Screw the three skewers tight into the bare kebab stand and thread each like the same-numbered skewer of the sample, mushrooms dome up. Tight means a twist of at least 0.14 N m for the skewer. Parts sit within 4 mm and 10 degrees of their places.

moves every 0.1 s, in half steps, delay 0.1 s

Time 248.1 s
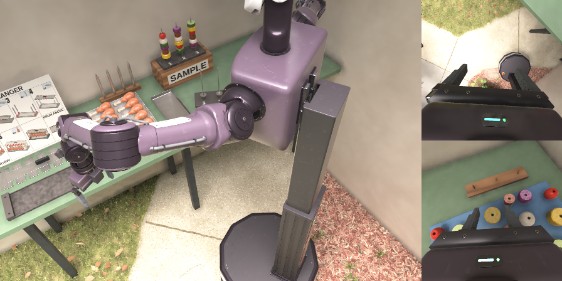C549 R557797656480571568596500527056e583685568 L394741405500600500549500587110e445636363

hold
hold
R499500496
hold
R499498496
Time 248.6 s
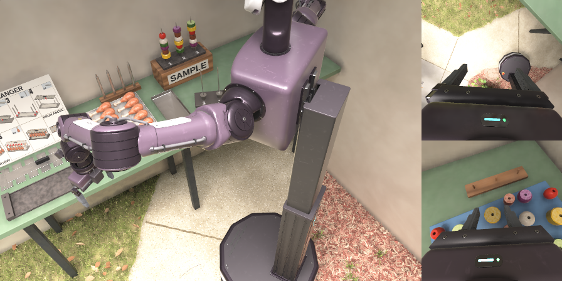C549 R557797656481570568596500527056e583685568 L394741405500600500549500587110e445636363

hold
hold
hold
R502508499
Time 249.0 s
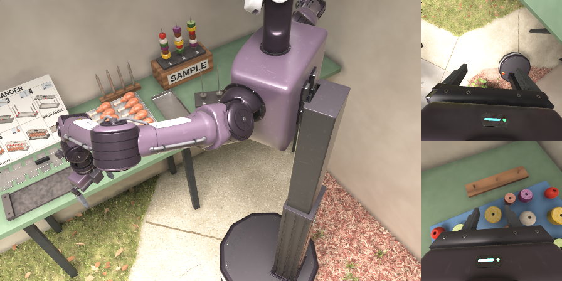C549 R557797656481570568596500527056e583685568 L394741405500600500549500587110e445636363

R501520502
R501534502
R502540501
R502530499
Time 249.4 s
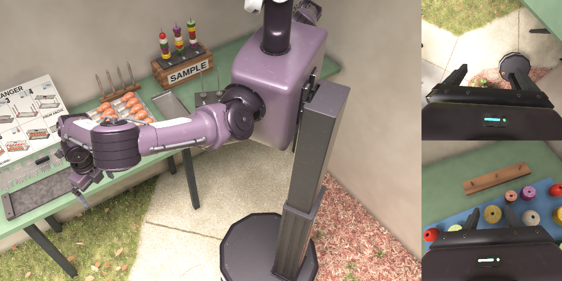C549 R557803657480571568596500527056e580690567 L394741405500600500549500587110e445636363

R501516498
R501504498
hold
hold
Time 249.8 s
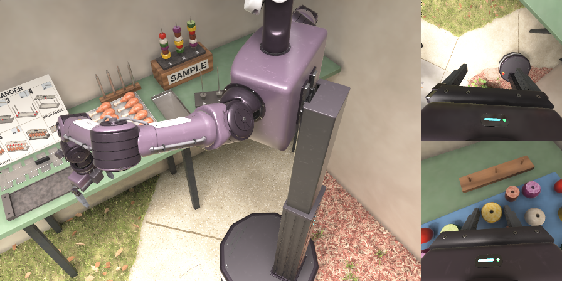C549 R557807657480570568596500527056e577696566 L394741405500600500549500587110e445636363

R501498498499500498481
hold
R499498498
hold
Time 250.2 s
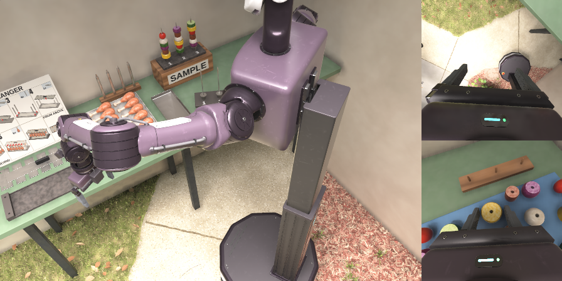C549 R557807657481571568596500527056e577696566 L394741405500600500549500587110e445636363

hold
hold
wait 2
R501482498501500502490
R500466494
